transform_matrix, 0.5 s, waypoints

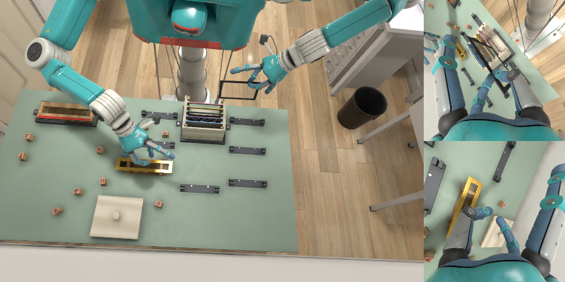R 540 -98 154, 34 43 -84, 93 -29 23, 13, tips 0 -13 123, 96 0 108, 0 13 123, -96 0 109. L 299 204 263, 1 -57 -82, -100 -1 0, 0, tips 0 4 122, 79 0 120, 0 -5 122, -79 0 120. Base. Camera 803 46 957, -39 6 -92, -5 100 8
right matrix: 0.144 0.929 0.342 0.540 0.856 -0.290 0.427 -0.098 0.496 0.231 -0.837 0.154; gripper: 0.013; thumb: 0.000 -0.013 0.123; index: 0.096 0.000 0.108; middle: 0.000 0.013 0.123; ring: -0.096 0.000 0.109
left matrix: 0.009 -1.000 0.007 0.299 -0.818 -0.011 -0.575 0.204 0.575 -0.001 -0.818 0.263; gripper: 0.000; thumb: 0.000 0.004 0.122; index: 0.079 0.000 0.120; middle: 0.000 -0.005 0.122; ring: -0.079 0.000 0.120
base: 0.000 0.000 0.000

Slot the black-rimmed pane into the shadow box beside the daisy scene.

right matrix: 0.271 0.814 0.513 0.643 0.860 -0.445 0.250 -0.153 0.432 0.373 -0.821 0.124; thumb: 0.000 -0.012 0.122; ring: -0.097 0.000 0.108
left matrix: 0.000 -1.000 0.003 0.292 -0.819 -0.002 -0.574 0.112 0.574 -0.002 -0.819 0.237; thumb: 0.000 -0.015 0.108; index: 0.076 0.000 0.122; middle: 0.000 0.022 0.098; ring: -0.075 0.000 0.122
